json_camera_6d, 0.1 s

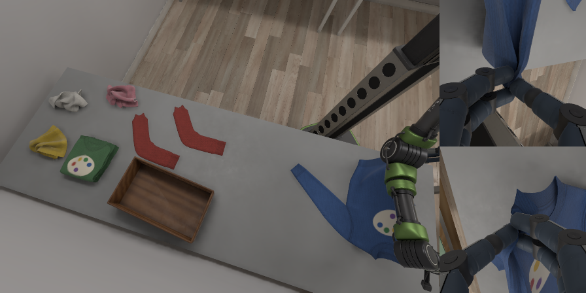R 700 410 744, 34 42 84, -90 -12 43, 0, tips 0 -4 144, 12 7 147, -12 8 147. L 822 39 880, -54 13 83, -80 -41 -45, 0, tips 0 6 144, 12 -7 147, -12 -5 146. Base. Camera 1835, 1 -34 -94
{"right": {"position": [0.700, 0.410, 0.744], "rotation": [-0.277, 0.902, -0.331, -0.897, -0.119, 0.426], "gripper": 0.000, "thumb": [0.000, -0.004, 0.144], "index": [0.012, 0.007, 0.147], "middle": [-0.012, 0.008, 0.147]}, "left": {"position": [0.822, 0.039, 0.880], "rotation": [-0.284, 0.902, -0.325, -0.795, -0.411, -0.446], "gripper": 0.000, "thumb": [0.000, 0.006, 0.144], "index": [0.012, -0.007, 0.147], "middle": [-0.012, -0.005, 0.146]}, "base": [0.000, 0.000, 0.000]}

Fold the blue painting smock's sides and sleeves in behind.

{"right": {"position": [0.703, 0.410, 0.738], "rotation": [-0.277, 0.902, -0.331, -0.893, -0.115, 0.434], "gripper": 0.000, "thumb": [0.000, 0.018, 0.130], "index": [0.012, -0.013, 0.136], "middle": [-0.012, -0.012, 0.136]}, "left": {"position": [0.826, 0.038, 0.874], "rotation": [-0.284, 0.902, -0.326, -0.788, -0.413, -0.457], "gripper": 0.001, "thumb": [0.000, -0.018, 0.130], "index": [0.012, 0.014, 0.135], "middle": [-0.012, 0.014, 0.135]}, "base": [0.000, 0.000, 0.000]}
